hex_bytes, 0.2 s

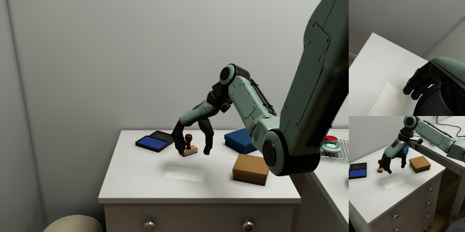R 61 536 1025, 4 100 -3, -96 5 29, 62, tips 20 17 149, 27 98 150, 5 99 150, -16 99 145. Camera 630, 0 38 92, 100 1 0

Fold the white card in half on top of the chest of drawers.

81B7EA8E77FB7FA7A46FD7F675780D7FF84E80380081D80D800800800
